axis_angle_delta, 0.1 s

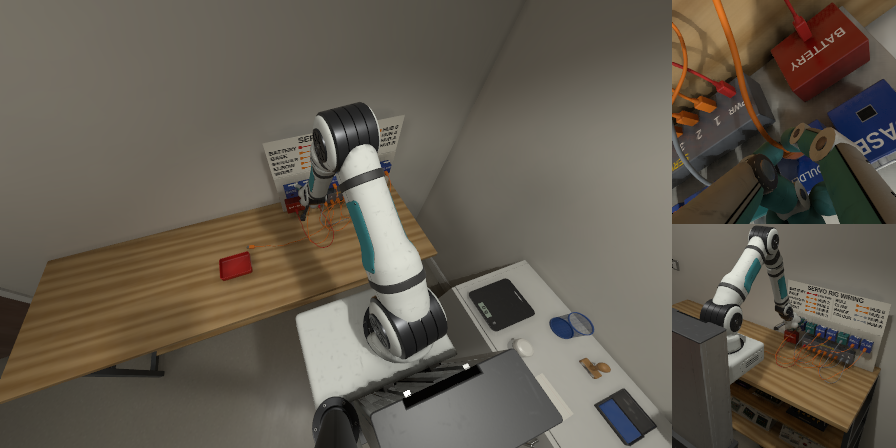R 704 55 161, 65 0 -76, 76 0 65, 35, tips 0 28 100, 9 -2 147, 16 19 107, -16 18 107, -8 -3 147. Camera 11 164 949, 53 -19 -83, -33 -95 0

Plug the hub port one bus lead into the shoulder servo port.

position: 0.4 0.1 0.1; rotation: 0.01 -1.00 -0.06 0.1; gripper: 3.5; thumb: 0.0 0.0 0.0; index: -0.7 0.0 -0.3; middle: 0.0 0.0 0.0; ring: 0.0 0.1 0.0; little: 0.8 0.4 -0.5
